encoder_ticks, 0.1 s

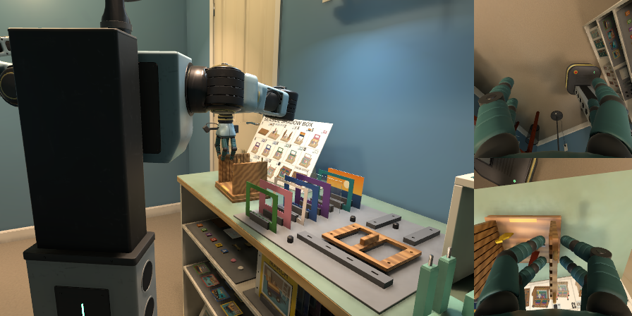R joints 79 39 -80 85 80 -92 18, 536 -190 951, 1 -1 -100, 89 46 0, 21, tips 19 -19 131, 19 19 131, -19 19 131, -19 -18 131. L joints -2 102 21 106 108 -104 111, 385 422 1132, 0 0 -100, 0 -100 0, 112, tips 19 66 131, 19 -66 131, -19 -66 131, -19 66 131. Torso joints 717. Base. Camera -639 -319 1203, 97 7 -21, 7 -100 2
2944,2488,1138,3014,2963,1000,2253,21,19,-19,131,19,19,131,-19,19,131,-19,-18,131,2022,3212,2287,3259,3273,866,3312,112,19,66,131,19,-66,131,-19,-66,131,-19,66,131,717,0,0,2048

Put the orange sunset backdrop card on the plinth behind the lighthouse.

2957,2491,1147,3019,2972,983,2254,14,19,-17,131,19,17,131,-19,16,131,-19,-16,131,2023,3212,2287,3259,3272,866,3312,112,19,66,131,19,-66,131,-19,-66,131,-19,66,131,717,0,0,2048
